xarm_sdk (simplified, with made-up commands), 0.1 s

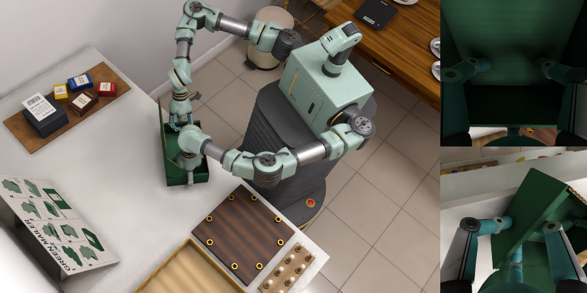R 490 -209 39, 11 29 -95, 33 89 31, 5, tips 0 -11 140, 6 9 141, -4 9 140. L 553 -27 18, 2 6 -100, -98 -18 -3, 76, tips 0 44 146, 39 -25 145, -41 -24 147. Base. Camera 953 569 1489, -33 -38 -86, -86 50 11
right.set_servo_cartesian([489.5, -209.2, 38.5, 162.0, 0.1, 159.4])
right.set_gripper_position(30)
right.move_thumb(0.0, -10.5, 139.8)
right.move_index(5.5, 9.3, 141.0)
right.move_middle(-4.4, 9.3, 140.4)
left.set_servo_cartesian([553.3, -27.3, 17.8, -178.2, 2.9, -79.4])
left.set_gripper_position(455)
left.move_thumb(0.0, 44.3, 145.7)
left.move_index(39.0, -24.5, 145.2)
left.move_middle(-41.3, -24.0, 146.9)
base.move(0.0, 0.0, 0.0)

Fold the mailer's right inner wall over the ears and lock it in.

right.set_servo_cartesian([489.8, -210.0, 22.0, 172.2, 0.0, 159.5])
right.set_gripper_position(56)
right.move_thumb(0.0, 5.5, 130.8)
right.move_index(-14.0, -8.1, 123.0)
right.move_middle(14.5, -7.9, 122.8)
left.set_servo_cartesian([552.8, -25.0, 4.5, -177.7, 4.0, -79.7])
left.set_gripper_position(456)
left.move_thumb(0.0, 44.9, 146.5)
left.move_index(42.1, -24.4, 146.3)
left.move_middle(-38.1, -21.7, 146.7)
base.move(0.0, 0.1, 0.0)
